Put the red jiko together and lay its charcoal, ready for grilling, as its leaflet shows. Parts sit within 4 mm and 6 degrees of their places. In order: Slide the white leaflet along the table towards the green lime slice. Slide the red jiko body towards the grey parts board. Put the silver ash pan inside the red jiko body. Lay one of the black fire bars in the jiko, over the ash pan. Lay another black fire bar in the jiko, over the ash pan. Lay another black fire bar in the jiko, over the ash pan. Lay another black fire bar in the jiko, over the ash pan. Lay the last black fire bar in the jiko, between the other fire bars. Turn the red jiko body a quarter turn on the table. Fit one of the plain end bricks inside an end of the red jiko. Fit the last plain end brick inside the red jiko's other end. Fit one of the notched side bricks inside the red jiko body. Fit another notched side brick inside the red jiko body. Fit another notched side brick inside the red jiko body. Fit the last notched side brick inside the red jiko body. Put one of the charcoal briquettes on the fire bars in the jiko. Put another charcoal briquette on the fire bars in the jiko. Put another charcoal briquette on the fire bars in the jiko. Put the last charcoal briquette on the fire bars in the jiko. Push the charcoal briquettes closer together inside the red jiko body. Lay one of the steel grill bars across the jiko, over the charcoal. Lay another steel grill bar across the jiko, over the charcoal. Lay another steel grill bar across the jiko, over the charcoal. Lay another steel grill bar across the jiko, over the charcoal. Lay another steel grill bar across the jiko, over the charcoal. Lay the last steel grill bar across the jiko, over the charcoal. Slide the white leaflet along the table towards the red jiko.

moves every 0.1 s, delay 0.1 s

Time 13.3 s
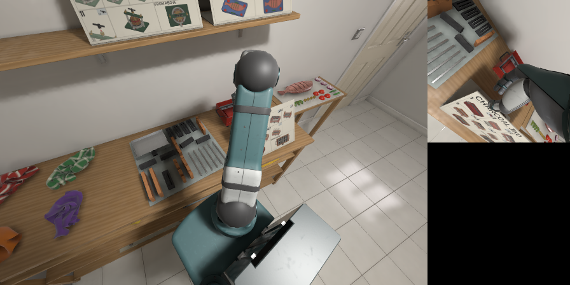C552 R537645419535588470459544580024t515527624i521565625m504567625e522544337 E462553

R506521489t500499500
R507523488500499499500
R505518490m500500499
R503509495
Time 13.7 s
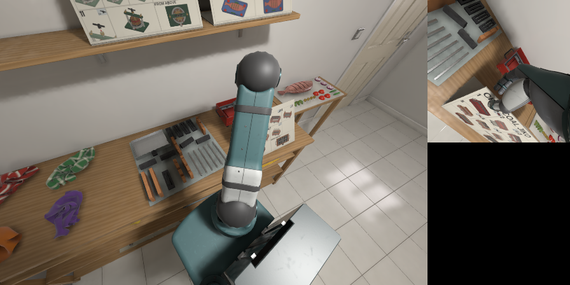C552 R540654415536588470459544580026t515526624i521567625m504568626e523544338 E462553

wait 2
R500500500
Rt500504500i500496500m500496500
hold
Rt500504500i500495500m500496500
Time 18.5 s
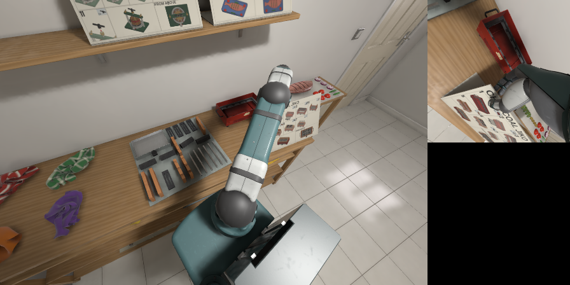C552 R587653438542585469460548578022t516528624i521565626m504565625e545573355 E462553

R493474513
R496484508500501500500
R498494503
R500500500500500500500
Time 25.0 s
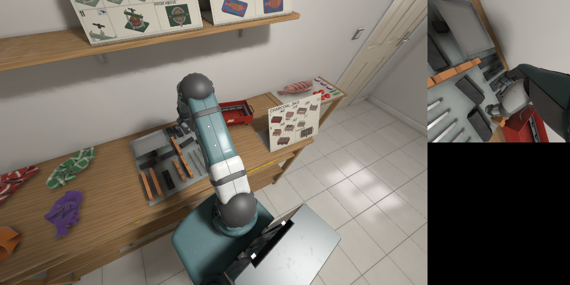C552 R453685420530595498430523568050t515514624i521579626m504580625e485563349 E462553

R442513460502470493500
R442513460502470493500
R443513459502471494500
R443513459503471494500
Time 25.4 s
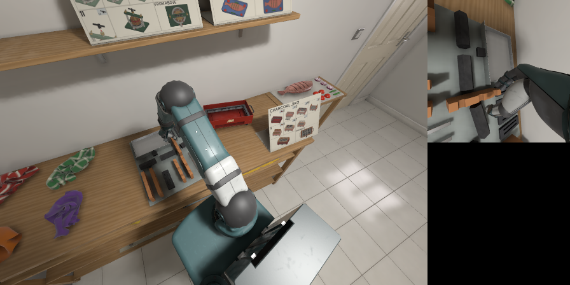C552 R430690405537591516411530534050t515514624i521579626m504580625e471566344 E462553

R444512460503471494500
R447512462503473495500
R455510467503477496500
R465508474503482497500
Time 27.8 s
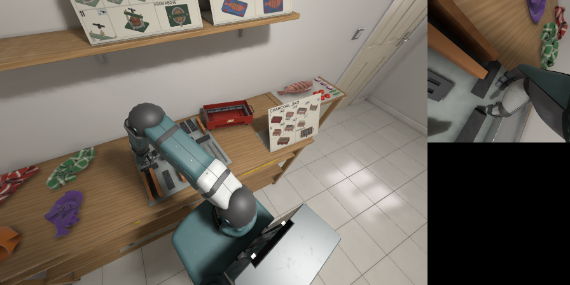C552 R403702377530584544413543477050t515514624i521579625m504580625e453574332 E462553

R499495512500467484500
R500499512498464483500
R501499513497463484500
R501499514495463485500
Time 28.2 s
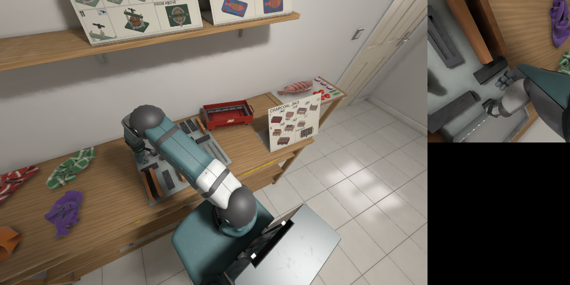C552 R402699382525578557441559444050t515514624i521579625m504580625e452577333 E462553

R501498514494463487500
R501498515492463488500
R501498515490463489500
R501498516488464491500
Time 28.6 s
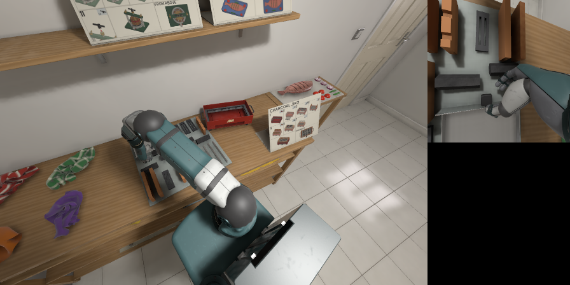C552 R402699388509580559490560420050t515514624i521579625m504580625e451585336 E462553

R501498515487465493500
R501499513488471495500
R500499510490477496500
R499499505494487498500
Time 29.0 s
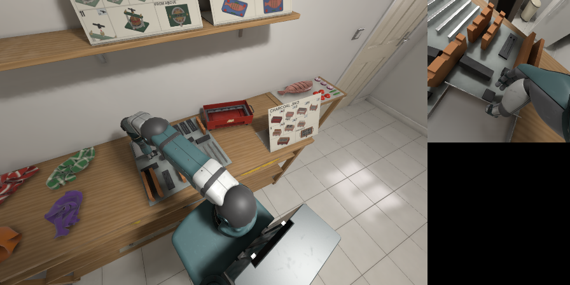C552 R402698393493589545536544418050t515514624i521579625m504580625e451597341 E462553

hold
hold
R500500499500500500500
hold
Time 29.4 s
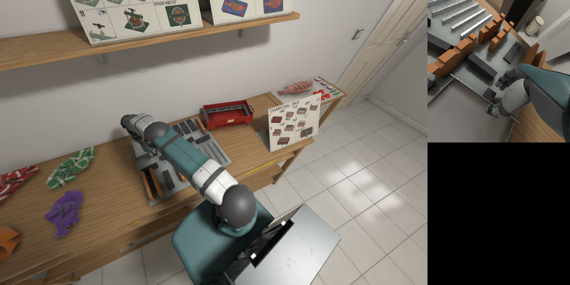C552 R401698394489592539546539420050t515514624i521579625m504580625e451602342 E462553

hold
R500509501
R500519502
R501525502
R500523501
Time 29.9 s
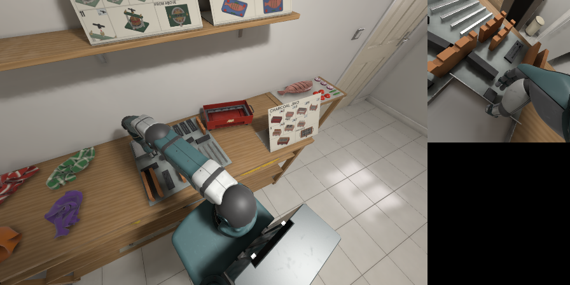C552 R401702395489592538546539420050t515514624i521579625m504580625e450606342 E462553

R500518500
R500513500
R500507500
hold
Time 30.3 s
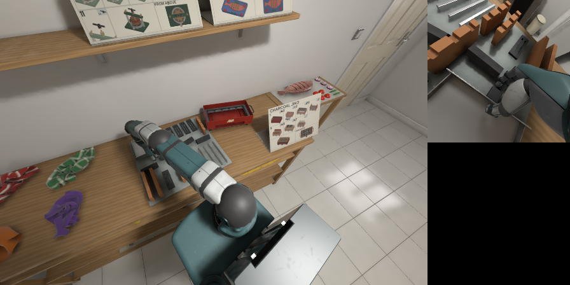C552 R401709395489592538546539420050t515514624i521579625m504580625e451613342 E462553

R500500500
hold
Rt500505500i500495500m500495500
R500500500500499500500
Rt500505500i500495500m500495500
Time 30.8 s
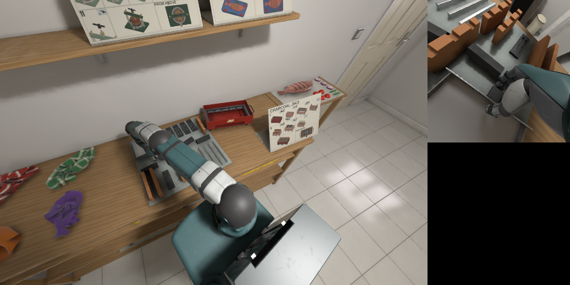C552 R401710395489592538546539420048t515515624i521578626m504579625e451614342 E462553

Rt500504500i500495500m500495500
Rt500504500i500494500m500495500
Rt500504500i500499500m499500500
Rt500501500i500499500m500499500
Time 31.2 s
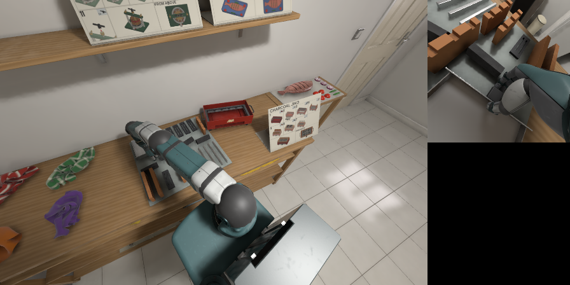C552 R401710395489592538547539421036t515521624i521572626m504573625e451614342 E462553

Rt501508499i500494499m500497499
Rt501515496i499488497m500493498
Rt502520495i499485496m500492498
hold
R500498500501500501500t502521495i500486497m500492498
R500487499502501502500
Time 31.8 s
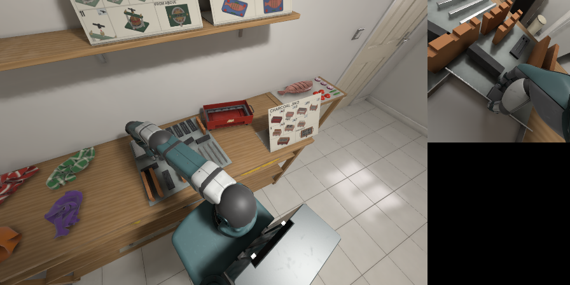C552 R402710395489592538547538421033t515523624i521570625m504571625e451614342 E462553

R500474499504502503500
R501461498507504507500
R505455495510509509500
R512458494511520508500
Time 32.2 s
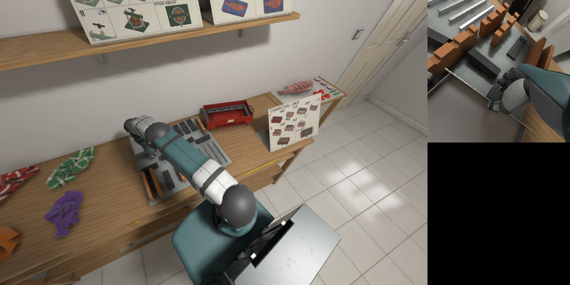C552 R402702395486589543543545421033t515523624i521570626m504571625e451599341 E462553

R520468495509531506500
R524479498507538504500
R524484500505540503500
R524489501503540502500
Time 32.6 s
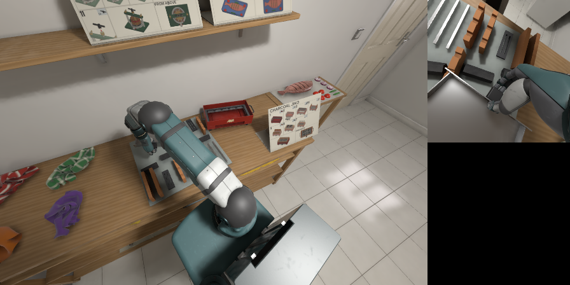C552 R409688394498582558507558419033t515523624i521570626m504571625e457576338 E462553

R525492502502540502500
R525496503501540501500
R526499505501540500500
R526500506500540500500
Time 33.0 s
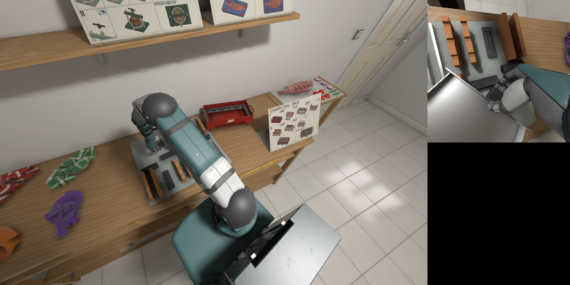C552 R420685394529580553461560430033t515523624i521570626m504571625e462571339 E462553

R526499506501540500500
R525499506501540500500
R526499506501540500500
R526500506500540499500
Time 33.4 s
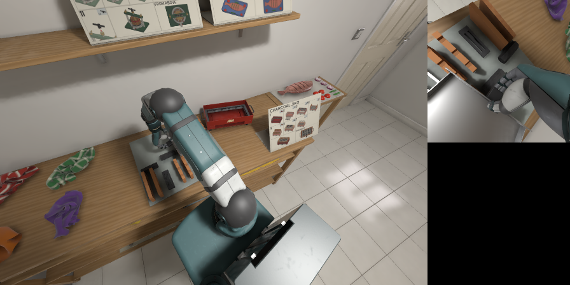C552 R432685396553580529430560462033t515523624i521570626m504571625e466569342 E462553

R527499507500540499500
R527499507500540499500
R527499507501540499500
R527499507501540499500
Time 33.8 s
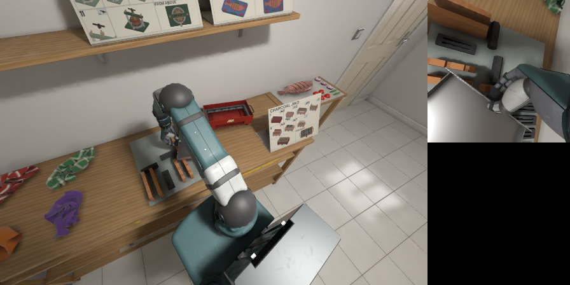C552 R443685397560580495420560506033t515523624i521570626m504571625e473568346 E462553

R528499506500540499500
R529500506500540499500
R529499506500540499500
R529499506500540499500t501521494i499486496m501493498
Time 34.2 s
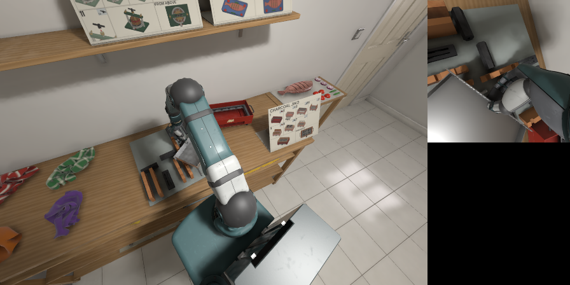C552 R454685399548580464436560549033t515523624i521570626m504571625e480566349 E462553

R529499505500540499500
R529500504500540499500
R530499504500539499500
R530499504500540499500
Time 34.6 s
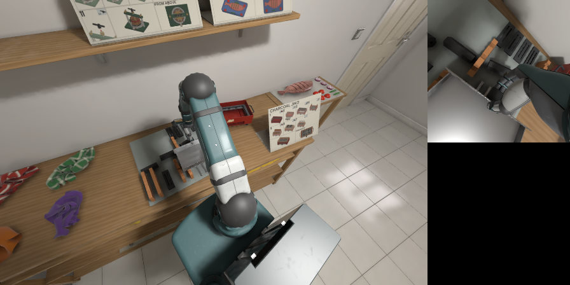C552 R465686400520580444473560576033t515523624i521570625m505571625e488563351 E462553

R530499503500540499500
R530500503499540499500
R531500502499540499500
R530500501500539499500
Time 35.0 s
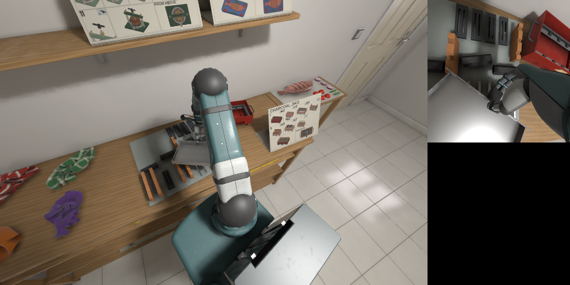C552 R476686401486580442518560578033t515523624i521570625m505571625e497560351 E462553

R530499501500539499500
R530499500499540499500
R530499500499540499500
R529499500500540499500
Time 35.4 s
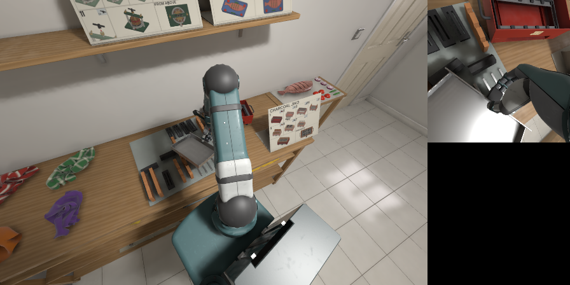C552 R487686402457580459557560556033t515523624i521570625m505571625e504557351 E462553

R529499500500540499500
R529500499499540499500
R529500499499540499500
R528500499500539499500
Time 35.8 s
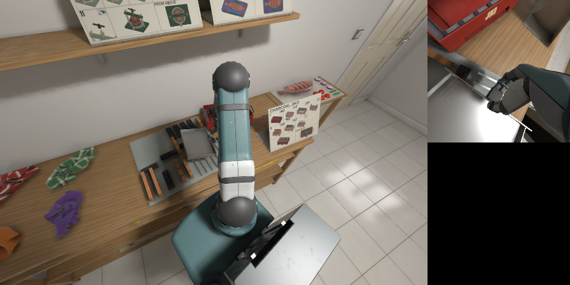C552 R499686403441580489578560516032t515523624i521570625m505571625e511555349 E462553

R528500496500540499500
R528503489498540499500
R529507480496540499500
R530511468493539498500
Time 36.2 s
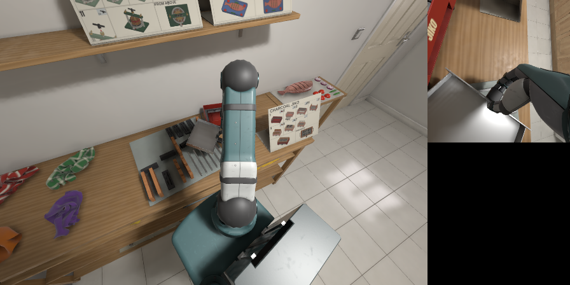C552 R510687403444580521574560471032t515523624i521570625m505571625e516553348 E462553

R530515462491539498500
R531517473490538497500
R534518493490538496500
R537518517490538495500
